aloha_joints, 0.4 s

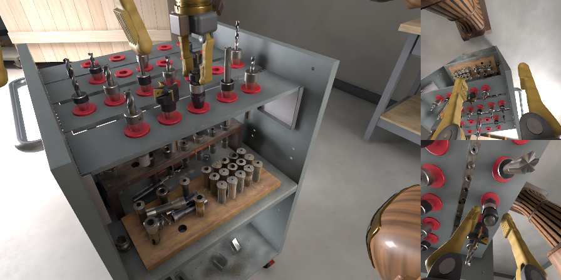R joints 108 4 73 46 -67 -91 -57, 596 -59 434, 0 0 -100, -99 -13 0, 42. L joints 155 32 49 101 -39 -87 47, 392 184 584, -3 0 -100, 0 100 0, 100. Torso joints 376. Camera 152 210 654, 65 -44 -62, -57 -82 -2
[2.708, 0.559, 0.862, 1.771, -0.682, -1.516, 0.829, 1.00, 1.883, 0.062, 1.270, 0.809, -1.163, -1.581, -0.998, 0.42, 0.376]

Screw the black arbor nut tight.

[2.707, 0.559, 0.861, 1.775, -0.684, -1.513, 0.830, 1.00, 1.851, 0.071, 1.347, 0.816, -1.244, -1.605, -2.082, 0.42, 0.378]
